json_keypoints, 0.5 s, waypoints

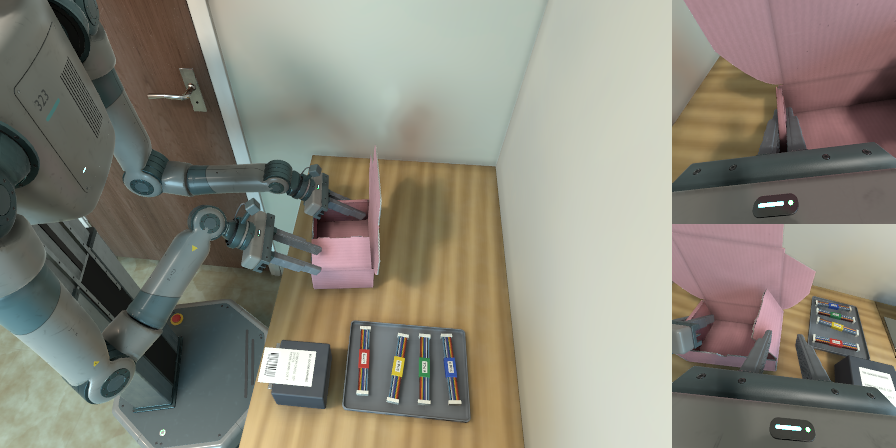R 481 -53 928, 81 -9 -58, -10 -99 1, 45. L 616 166 813, 81 -10 -58, -11 -99 2, 9. Base. Camera 513 -639 1794, 3 62 -78, 99 -10 -5
{"right": {"points": [383.5, -42.5, 997.1, 484.3, -20.8, 927.5, 477.7, -85.4, 928.2]}, "left": {"points": [518.5, 178.5, 882.1, 614.3, 152.1, 813.3, 617.3, 180.6, 812.5]}, "base": [0.0, 0.0, 0.000]}

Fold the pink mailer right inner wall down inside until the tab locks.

{"right": {"points": [419.1, -27.1, 952.6, 522.0, 13.4, 883.7, 512.1, -87.3, 884.2]}, "left": {"points": [518.0, 176.4, 881.7, 614.8, 155.6, 813.2, 616.8, 175.5, 812.8]}, "base": [0.1, 0.0, 0.000]}
